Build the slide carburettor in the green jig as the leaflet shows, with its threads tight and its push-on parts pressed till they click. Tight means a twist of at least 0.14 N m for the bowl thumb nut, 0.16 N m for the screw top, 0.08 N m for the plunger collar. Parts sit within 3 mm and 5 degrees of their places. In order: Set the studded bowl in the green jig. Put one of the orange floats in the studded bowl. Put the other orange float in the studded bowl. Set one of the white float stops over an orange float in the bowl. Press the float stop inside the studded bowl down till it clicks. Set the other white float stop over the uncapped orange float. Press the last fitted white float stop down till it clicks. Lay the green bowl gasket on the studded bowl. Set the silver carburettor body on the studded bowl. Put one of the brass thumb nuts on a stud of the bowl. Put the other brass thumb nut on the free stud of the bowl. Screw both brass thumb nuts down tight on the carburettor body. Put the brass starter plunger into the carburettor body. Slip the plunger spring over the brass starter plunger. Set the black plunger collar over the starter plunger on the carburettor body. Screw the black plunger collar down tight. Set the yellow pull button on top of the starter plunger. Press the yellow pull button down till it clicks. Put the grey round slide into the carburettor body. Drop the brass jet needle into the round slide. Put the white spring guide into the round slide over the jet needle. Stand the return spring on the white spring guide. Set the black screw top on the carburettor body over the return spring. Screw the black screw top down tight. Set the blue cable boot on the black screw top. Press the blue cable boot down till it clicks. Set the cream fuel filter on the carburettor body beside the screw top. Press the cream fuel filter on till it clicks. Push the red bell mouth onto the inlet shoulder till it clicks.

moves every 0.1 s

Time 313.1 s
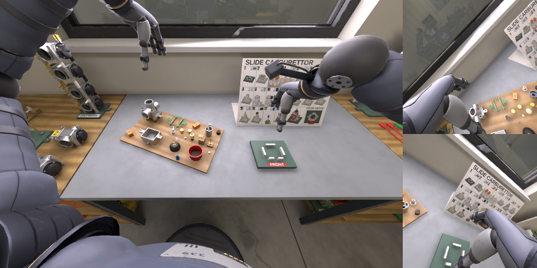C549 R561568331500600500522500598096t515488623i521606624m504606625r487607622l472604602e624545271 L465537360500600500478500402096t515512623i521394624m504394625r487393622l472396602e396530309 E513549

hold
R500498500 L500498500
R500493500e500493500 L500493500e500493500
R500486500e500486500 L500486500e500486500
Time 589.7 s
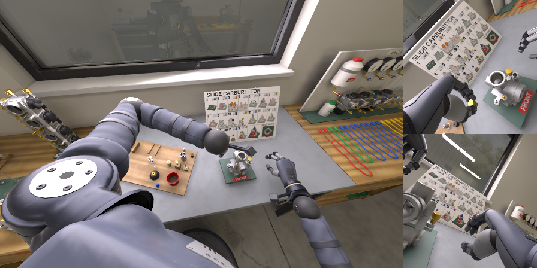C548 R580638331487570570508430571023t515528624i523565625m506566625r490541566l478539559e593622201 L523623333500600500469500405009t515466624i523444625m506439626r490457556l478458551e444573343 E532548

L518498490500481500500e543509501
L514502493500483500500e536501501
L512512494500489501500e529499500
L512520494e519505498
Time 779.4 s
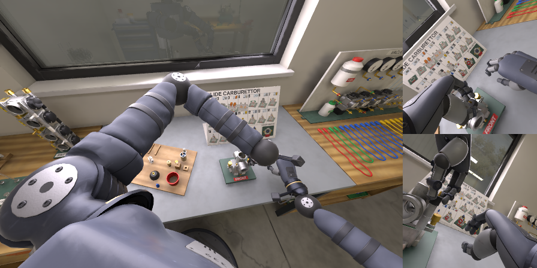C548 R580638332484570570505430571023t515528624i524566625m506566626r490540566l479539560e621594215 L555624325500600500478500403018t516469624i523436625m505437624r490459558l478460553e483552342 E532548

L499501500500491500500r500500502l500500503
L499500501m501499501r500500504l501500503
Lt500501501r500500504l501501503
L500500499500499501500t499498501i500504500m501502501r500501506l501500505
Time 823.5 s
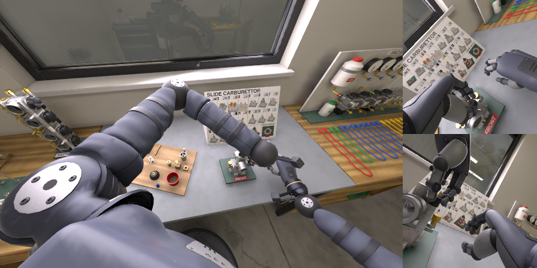C548 R580638332484570570505430571023t515528624i524566625m506566626r490540566l479539560e621594214 L555624325500600500470500405015t515468624i524439625m507439626r490460566l479461560e481557343 E532548

L500500499500503500500i499501500m500502499
L500500499500519500500t501493498i499502499m499505498r500500498l500499498e485493505
L499500500500532500500t501492498i499503499r500500497l501500497
L499500501500538500500l501500497e468487508
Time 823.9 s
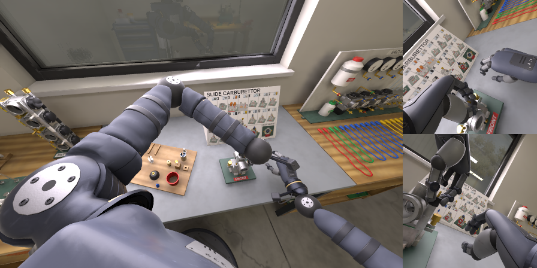C548 R580638332484570570505430571023t515528624i524566625m506566626r490540566l479539560e621594214 L555624325500600500450500414011t516467624i523441625m506440625r490460564l479461558e475554344 E532548

L499500500500540500500t500491497i499504499m500505498r500500497l501500497
L499500500500540500500t499489496i499505498m500506497r500500497
L500500501499537500500t499487496i499506498m500507497l500500498e474488503
L500499501499523499500t499486495i499507497m500508496r500500497l500500498
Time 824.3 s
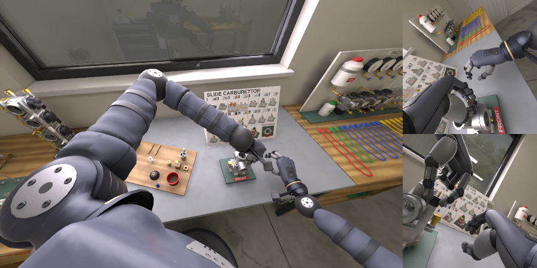C548 R580638332484570570505430571023t515528624i524566625m506566626r490540566l479539560e621594214 L555625325499600500411499455010t517466624i523441625m506440625r490460561l479461555e463550346 E532548

L500499501500509499500t499483494i499508497m500509496l500500498
Lt499485495i499506498m500507497r500499497l500499498
Lt498489496i499504498m500506497l500499498
L500499500500499500500t499491497i499503499m500504498
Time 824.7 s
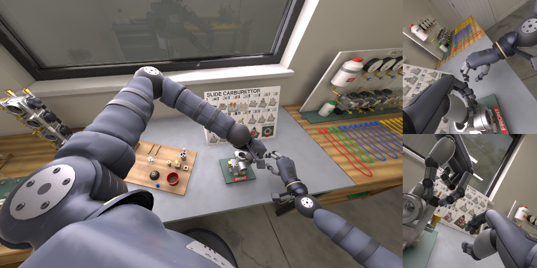C548 R580638332484570570505430571023t515528624i524566625m506566626r490540566l479539560e620594214 L554625325500600500407500462010t516466624i524442625m506440625r490460558l479460553e462549347 E532548

L500500500500496500500t500497499i500501499m500502499r500500501l500501500
L500500500500492500500t500501500i500499500m500499500r500501501l500501501
L500500500500482500500t500502500i500498500m500498500
L500500500500472500500t500502500i500497500m500497500e518509498
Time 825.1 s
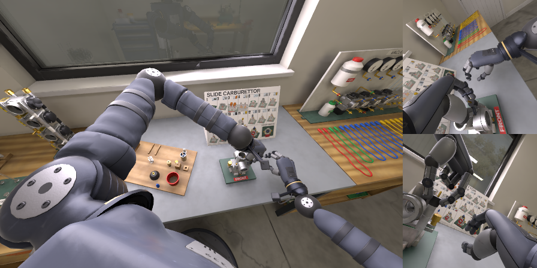C548 R580638332484570570505430571023t515528624i524566625m506566626r490540566l479539560e621594214 L555625325500600500414500449014t516468624i524440625m506439625r490460559l478461553e464551346 E532548

L500500499500467500500
L501500499500465500500e529509495
L501500499500465500500
L500500500500468501500i500499500m500499500r500500502l501500501e529506493
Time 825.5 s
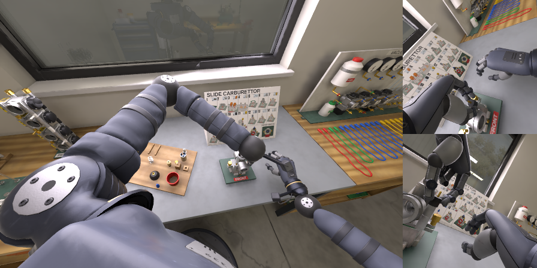C548 R580638332484570570505430571023t515528624i524566625m506566626r490540566l479539560e620594214 L555625325501600500443500418017t516469624i524438624m506437625r490460559l478461553e475555344 E532548

L500500500500480501500l501500502
L500500500t499501500i500498501
L500500500500499500500r500500502l500500502
L499500500t499502500r500500502
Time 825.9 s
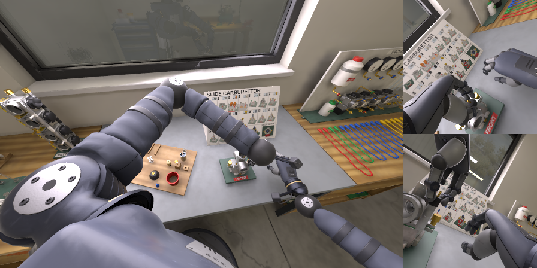C548 R580638332484570570505430571023t515528624i524566625m506566626r490540566l479539560e621594214 L555624325500600500465500406019t516470624i524436625m506436625r491460561l479461555e479555343 E532548

L500500500500499500500t499497500i500503500m500504500r500499505l500500505
L500500500500495500500i500505500l500500504
L500500500500492500500i500505500m500505500
Lt500497500i500505500m501500500
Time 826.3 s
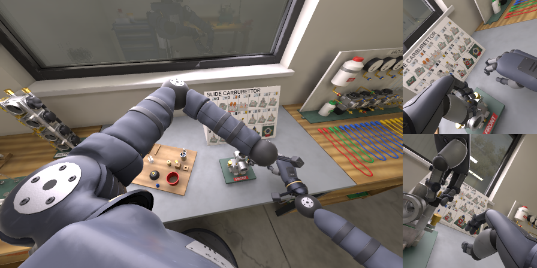C548 R580638332484570570505430571023t515528624i524566625m506566626r490540566l479539560e621594214 L555624325500600500471500404014t515468624i524440625m506439625r491459566l479461559e481556343 E532548

L500500499500503500500t500502500i500505500m500499500
L499500499500515500500t501500500i500501500m500501500
L499500500500524500500t501492498i499504498m499506498r499500499l500500499
L499500500500529500500t502485496i498507497m499509497r499500497l501500497e477489506
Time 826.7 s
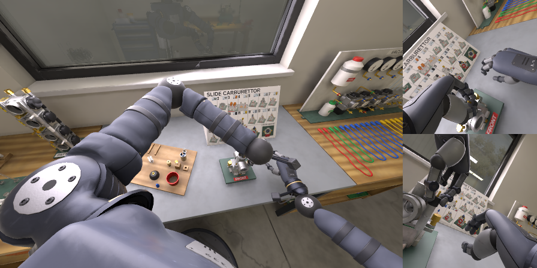C548 R580638332484570570505430571023t515528624i524566625m506566626r490540566l479539560e621594214 L555624325500600500454500411013t516468624i524442626m506440625r490459566l478461559e476555344 E532548

L499500500500530500500t501483495i498508497
L499500500500530500500t500482494i498509497m500508497r500500497
L499499501500529500500t500481493i498511496m500508496r500500497l501499497
L499499501500529499500t499482493m500509496e477490503
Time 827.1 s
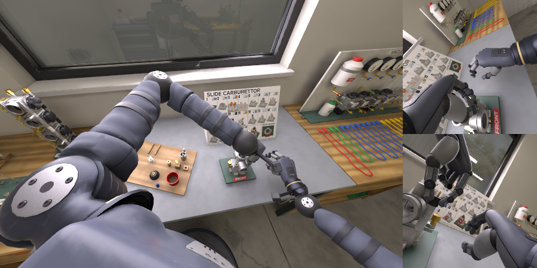C548 R580638332484570570505430571023t515528624i524566625m506566626r490540566l479539560e621594214 L554624325499600500421499439009t518466624i524442625m506441625r490459562l479461556e467551346 E532548

L500500501500528499500t498482493i498510496r500500497
L500499501500518499500t496482493r500499497l500500498
hold
Lt494482493m500508496r500499497l500500498
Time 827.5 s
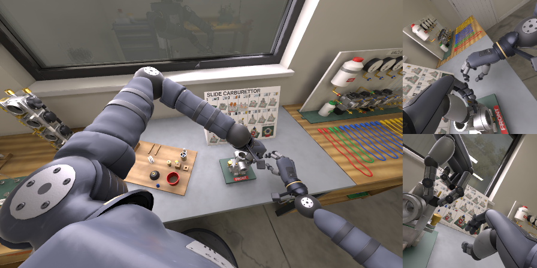C548 R580638332484570570505430571023t515528624i524566625m506566626r490540566l479539560e621594214 L554625325500600500408501461009t519466624i524442625m505442625r490459559l479460553e462549346 E532548

hold
Lt495486495i499507497m500506497
L501500501500498500500t499495499i500502499m500502499r500500501
L501500501500493501500t501501500i500499500m500499500l500500501
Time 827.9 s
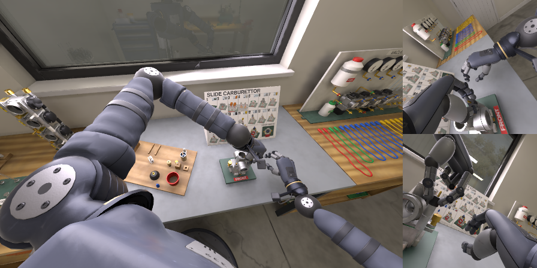C548 R580638332484570570505430571023t515528624i524566625m506566626r490540566l479539560e621594214 L555625325500600500409501459010t519467624i524442625m505442625r490459558l479460552e462549347 E532548

L500500500500482501500t500502500i500498500m500498500
L500500499500472500500t500503500i499497500m500496500e518509498
L500500499500466500500t500503500i499497500
L500500500500465500500t500502500m500497500e529507495
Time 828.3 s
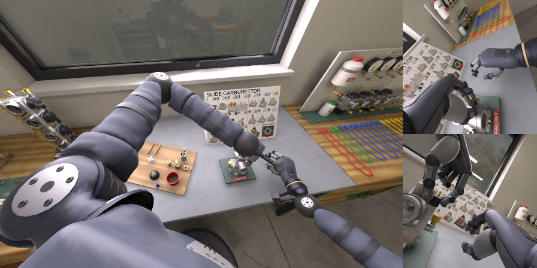C548 R580638332484570570505430571023t515528624i524566625m506566626r490540566l479539560e621594214 L554624325500600500428500430016t519469624i523439625m505438625r490459558l478460553e468553346 E532548

L500500500500465500500t499501500i500497500r500501502l500500501
L500500500500468500500t497500500m501498500r500500503l500500502
L500501499500480500500t497501500r500500504
Lt497501500r500500504l500500502
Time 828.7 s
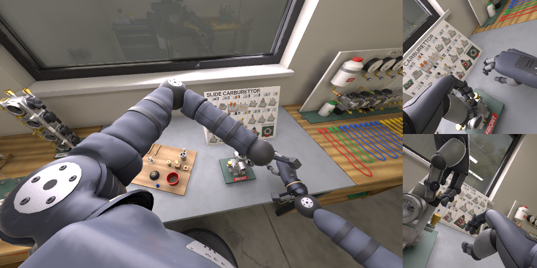C548 R580638332484570570505430571023t515528624i524566625m506566626r490540566l479539560e620594214 L554625325501600500465500406020t517471624i523436625m506436625r490459562l478460555e478556343 E532548

L500500500500499501500r500500503
Ll500500502
Lr500500502
Ll500500502
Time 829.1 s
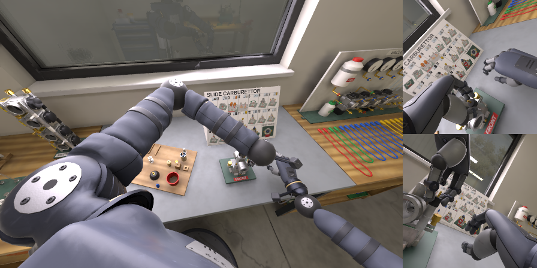C548 R580638332484570570505430571023t515528624i524566625m506566626r490540566l479539560e621594214 L555625325500600500465500406021t516471624i523436625m506435625r490459564l478460557e479556343 E532548

hold
Lr500501501
L499499500l501500501
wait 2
Ll500501501
hold
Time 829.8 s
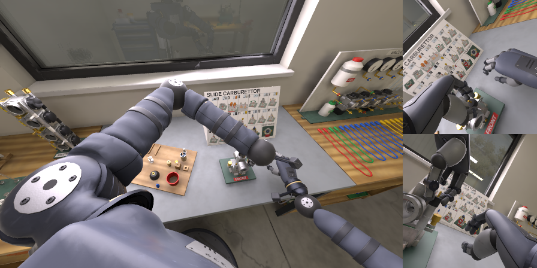C548 R580638332484570570505430571023t515528624i524566625m506566626r490540566l479539560e620594214 L554624325500600500465500406021t516471624i523436625m506435625r490460566l479460559e479556343 E532548

L500500500500497500500t499496500i500504500m500504500
L500500500500492500500
L500500500500493500500t500496500i500504500m500504500
L500500499500499500500t500496500i500505500m500504500
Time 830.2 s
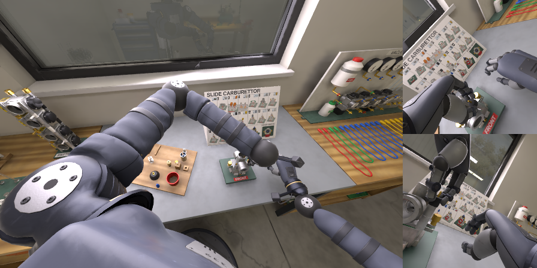C548 R580638332484570570505430571023t515528624i524566625m506566626r490540566l479539560e620594214 L554624325500600500472500404014t515468624i523439625m506439625r490460566l478461559e481557343 E532548

L500500500500508500500t500501500i501500500m500504500
L500500500500520500500t501497499i500502499m500501499e485491505
L499500500500527500500t501489497i499505498m500504498r500499498l501500498
L499500499500530499500t501484495i498507498m500505497r500500497
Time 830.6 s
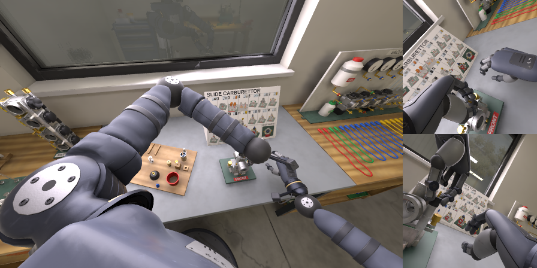C548 R580638332484570570505430571023t515528624i524566625m506566626r490540566l479539560e621594214 L554624325499600500450500414011t516467624i524440625m506441625r490460566l479461559e475554344 E532548

L500499500500530499500t500488496i499506498m500504498r500500497l501499497e475491505
L501499500500530500500t499487496i499507498m500505498r500500497
L501499500500529500500t497486495i499509497m500506498r500500497l501500498
L501499500500529500500t496484494m500506497r500500497l500500498
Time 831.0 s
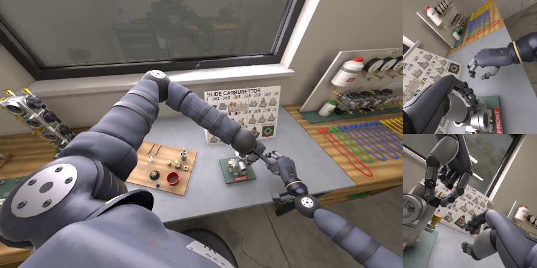C548 R580638332484570570505430571023t515528624i524566625m506566626r490540566l479539560e621594214 L554624325500600500418500443010t519466624i524440625m506442624r490460562l479460556e465551346 E532548

L500499500500523499500t496481493i498510496m500507497r500500497l500500498e486491501
L500499500500512499500t495481493m500506497r500500497l500500498
Lt493481493l500499498
Lr500499498l500499498
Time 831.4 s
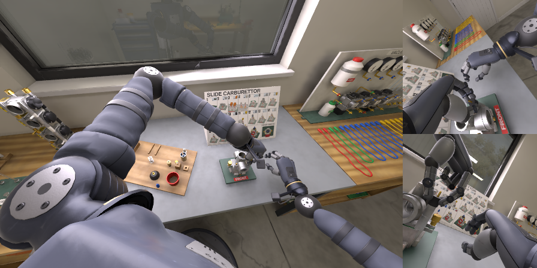C548 R580638332484570570505430571023t515528624i524566625m506566626r490540566l479539560e621594214 L554624325500600500408500461009t520466624i523440625m506442624r491460559l479460554e462549346 E532548

hold
L501499500500499500500t496490497i499505499m500503499
L501499499500496500500t501500500i500500501m500501500r500501501l500501501
L501500499500488500500t500501500i500498500m500498500
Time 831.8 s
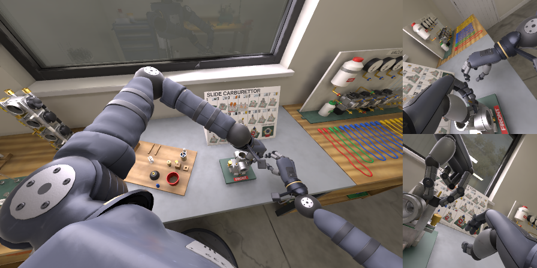C548 R580638332484570570505430571023t515528624i524566625m506566626r490540566l479539560e621594214 L554624325500600500409500459011t520467624i523440626m506442625r491459558l479459552e462549346 E532548

L500500499499477500500t500502500i500497500m500497500
L500500499499469500500t500502499i500496499m500497499e522509497
L500500500500465500500i500498500m500498500
L501500500501465501500
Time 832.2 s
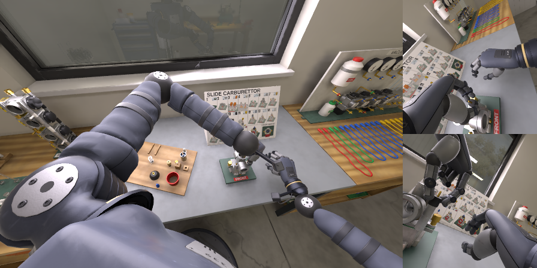C548 R580638332484570570505430571023t515528624i524566625m506566626r490540566l479539560e621594214 L554624325501600499433500426017t520469624i523436625m506439624r491460559l478460553e470553346 E532548

L500501500500465501500t499501500m500498500r500500502l500500501e531509493
L500501499500473500500t498501501l500500502
L500500499501487500500t497501501i500499500m500498501r500500503l501501502
Lt497500500m500498501r499499503l501501503
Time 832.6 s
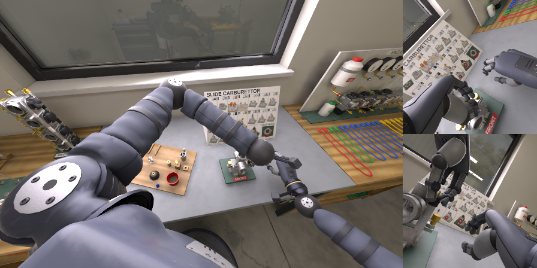C548 R580638332484570570505430571023t515528624i524566625m506566626r490540566l479539560e620594214 L555624325501600500464500407019t519471624i523436625m506437624r491460561l478461555e479556343 E532548

L499500500t497500500r499499503
Lr500499503
Lr500500502l500500502
L500500500500499500500t499496500i500504500m500504500r500500503l500500503
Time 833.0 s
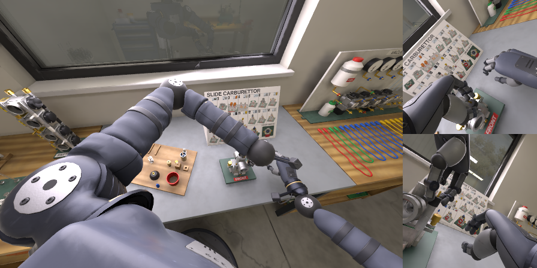C548 R580638332484570570505430571023t515528624i524566625m506566626r490540566l479539560e621594214 L555624325500600500464500407021t516471624i523436625m506435625r490460564l479461557e479556343 E532548

L500500500500494500500t499495500i500505500m500505500r500500502
L500500500500491500500t499495500i500505500
L500500500500495500500t500501500i500505500m500505500
L500500500500503500500m500505500
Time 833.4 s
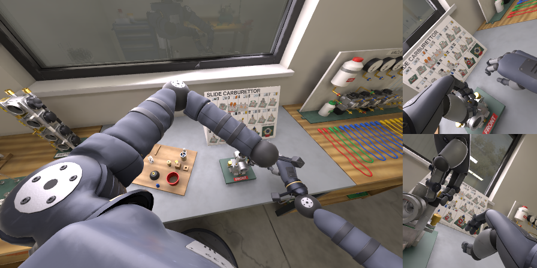C548 R580638332484570570505430571023t515528624i524566625m506566626r490540566l479539560e620594214 L554624325500600500472500404014t515469625i524440626m506440626r490460566l479461560e481557343 E532548

L500500500500515500500t501493498i500502499m500502499
L499500500500524500500t501483496i499504498m500503498r500500497l500499498
L499500500500529500500t502476492i498508497m500506496l501500497e477489506
L500500500500530500500t501477492i498510496m499508496r500500497l501500497
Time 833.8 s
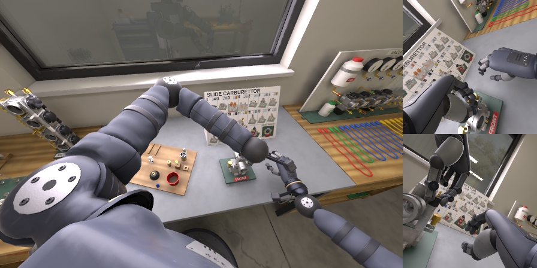C548 R580638332484570570505430571023t515528624i524566625m506566626r490540566l479539560e621594214 L555624325500600500445500417010t516466624i524441625m506441625r490459564l479461558e474554345 E532548

L500499501500530500500i498512496m499510496r500500497l501499497
L500499501500529500500r500500497l501500497
L500499501500529500500t497480493r500500497l500500498e479491503
L501499500499528500500t495480492m501507496r500500497l500500498
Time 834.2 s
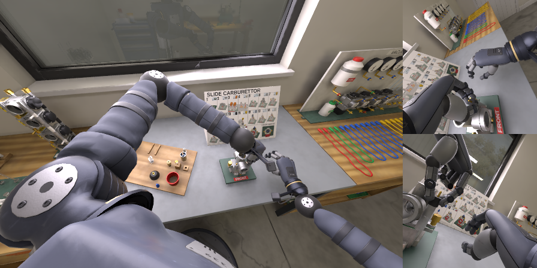C548 R580638332484570570505430571023t515528624i524566625m506566626r490540566l479539560e621594214 L554624325500600501415500447008t521465624i524440626m505444625r491460561l479461555e464551346 E532548

L501499500499518499500
L501499499500507499500t491481492i498513495r500499497l500499498
hold
Lt489481492m500505497l500499498
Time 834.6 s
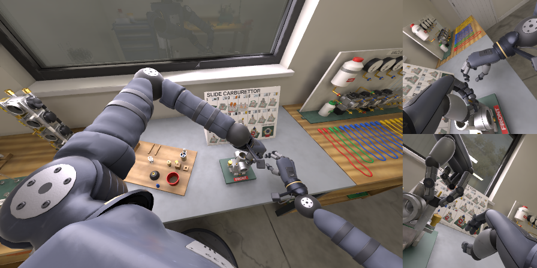C548 R580638332484570570505430571023t515528624i524566625m506566626r490540566l479539560e621594214 L554625325500600500408500462008t522465624i524440626m506444624r491459558l479460553e461550346 E532548

Lt493486495i498510496m500504498
Lt497495499i499503499m500501499l500500501
Lt500501500i500499500m500499500r500500501
Lt500502500i500498500m500497500
Lt499503500i500497500m500496500
Lt499504500i500495500m500495500
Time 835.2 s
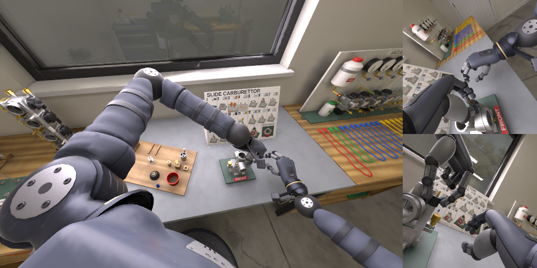C548 R580638332484570570505430571023t515528624i524566625m506566626r490540566l479539560e620594214 L555624325500600500408500462015t522469624i524437626m505441624r491459558l478460553e461550347 E532548

Lt496505500i500495500m501493501r500501503l501501502
Lt494505500m501494501r500502503l501502503
Lt494502500r499501505l501502503
Lm500498500r499500504l500501503
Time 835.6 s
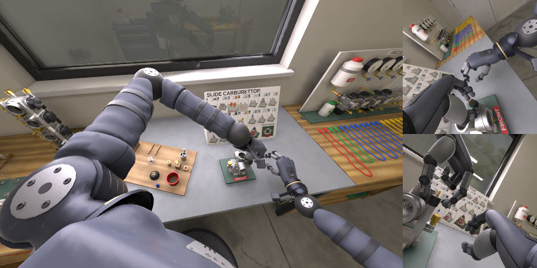C548 R580638332484570570505430571023t515528624i524566625m506566626r490540566l479539560e620594214 L555624325500600500408500462024t516473624i524433626m506435625r490461562l479462556e461550346 E532548

hold
Li500501500r500500502
L500499500r500500502l500500501
L500495500t499500500l500500501
L500489500
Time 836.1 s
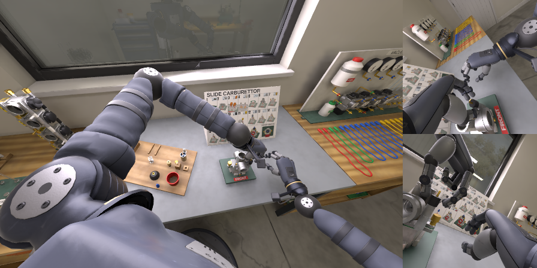C548 R580638332484570570505430571023t515528624i524566625m506566626r490540566l479539560e620594214 L555624325500600500408500462024t516473624i524434626m506434625r490460565l478462558e461549346 E532548

L500483500l500499501e500487499
L500481500e499483499
L500487499e500489499
Le499497500
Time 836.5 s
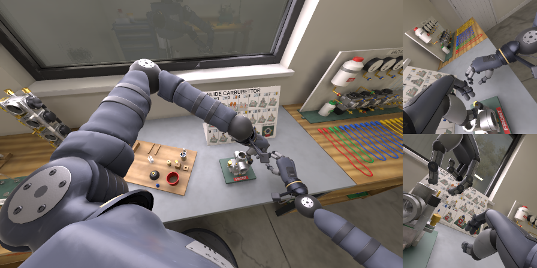C548 R580638332484570570505430571023t515528624i524566625m506566626r490540566l479539560e621594214 L554617325500600500408500462024t515473624i524434626m506434625r490460566l478461559e461544346 E532548

hold
hold
hold
Lt500504501i499494501m500503498
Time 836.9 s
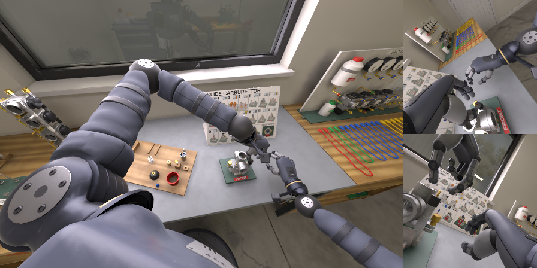C548 R580638332484570570505430571023t515528624i524566625m506566626r490540566l479539560e621594214 L555617325500600500408500462024t515473624i524434626m506434625r490460566l478461559e461544346 E532548

Lt500516502i497481502m499516486
Lt500529501i495469501m499521469
Lt500533498i495468497m500519460
Lt501525496i494479495m501508468
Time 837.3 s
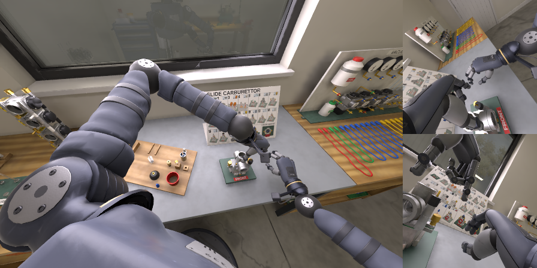C548 R580638332484570570505430571023t515528624i524566625m506566626r490540566l479539560e621594214 L554617325500600500408500462055t515499626i520403627m505456595r490460566l478461559e461544346 E532548

Lt500513497m501500481
Lm501499491
hold
hold
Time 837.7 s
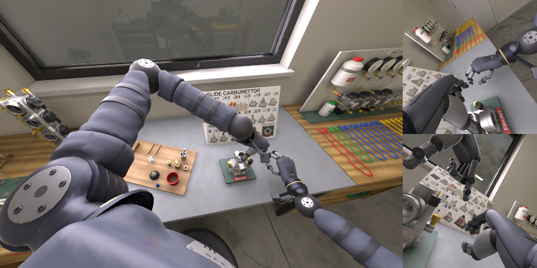C548 R580638332484570570505430571023t515528624i524566625m506566626r490540566l479539560e621594214 L554617325500600500408500462070t515512623i516399625m507456575r490460566l478461559e461544346 E532548

L499492500t500496501i499503500m500500499
L498484501t500489501i499511500
L492481502500501500500t500486501
L483484502500503500500t500487500i500506499
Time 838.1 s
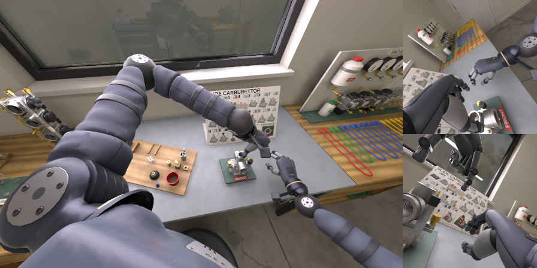C548 R580638332484570570505430571023t515528624i524566625m506566626r490540566l479539560e620594214 L553612325500600500407500462054t515502624i515409626m506456574r490460566l478461559e458541346 E532548

L472493505499506500500t500488500i500508499
L463503507499508500500t500487500i500511500
L458510508499510500500t500487500i500512500e453502494
L455513508499510500500t500489500i500512500e452502490
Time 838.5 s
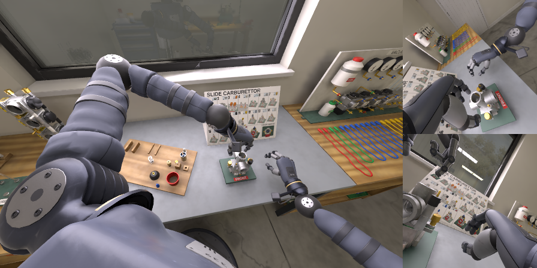C548 R580638332484570570505430571023t515528624i524566625m506566626r490540566l479539560e621594214 L537612328500600499403500474031t515485624i515421625m506456574r490460566l478461559e441541344 E532548

L454515508499510500500t500491500i500512500
L454515507500510500500t500492500i500507500
L454514508500510501500t500492500i500506500
L454515508499510501500t501496499i501507499l501500500
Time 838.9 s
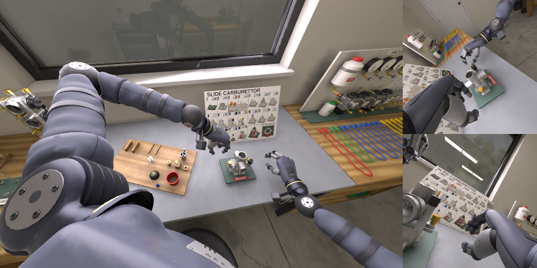C548 R580638332484570570505430571023t515528624i524566625m506566626r490540566l479539560e621594214 L519618331500600499401500487018t515476624i515430626m506456574r490460566l478461559e420543338 E532548

L455515508499511500500t502479494i504526492m500500498r500499498l501500498e455514475
L454515508499511500500t501495499i501506499m499500500r500499500l501500500e459515473
L454515509500510501500t501481494i502516494m500500498r500499498l500500499
L454514509500510501500t499509503i498486504m500500501r500500501l500500501
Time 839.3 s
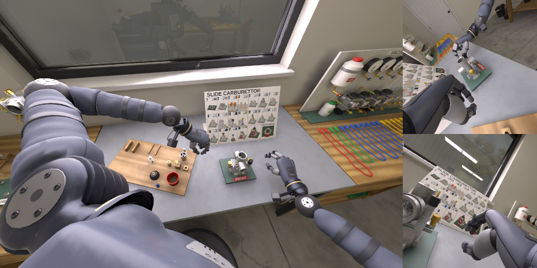C548 R580638332484570570505430571023t515528624i524566625m506566626r490540566l479539560e621594214 L500624335500600498400500501000t516464622i517446622m506456573r490459565l479461559e402548327 E532548

L454515508500511500500i498488503l500500501
L455515508499511500500
L457514508499510500500r500500501
L461514507500510500500
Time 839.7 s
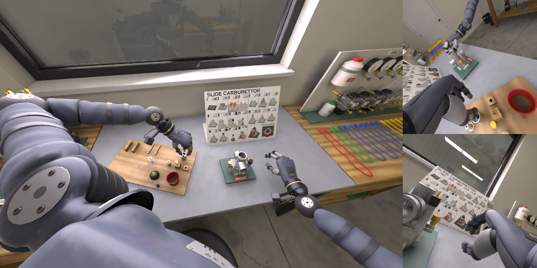C548 R580638332484570570505430571023t515528624i524566625m506566626r490540566l479539560e621594214 L478631338500600496402501517012t515472624i515434625m506456574r490460566l479461559e391552315 E532548

L469514506500508501500t500501500
L477514504500506501500
L487514503
L494514501
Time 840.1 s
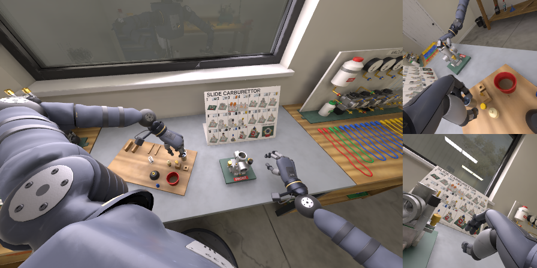C548 R580638332484570570505430571023t515528624i524566625m506566626r490540566l479539560e621594214 L470637340499600497403500524012t515473624i515434625m506456574r490460566l479461559e389553312 E532548

L498509500
hold
hold
hold
L499504497501500500500
